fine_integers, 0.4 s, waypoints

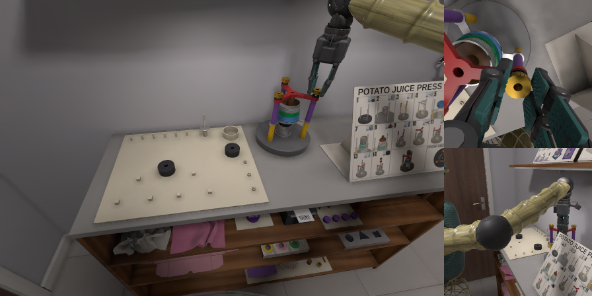R 744 -349 240, -1 0 -100, -60 -80 0, 26. Base. Head -3 41. Camera 134 -5 526, 75 -4 -66, -5 -100 0
74394,-34896,23969,-29772,10023,169,2585,0,0,0,-491,7191

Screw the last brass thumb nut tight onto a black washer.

74423,-34866,23723,-26503,16803,177,1381,5,7,3,-490,7182
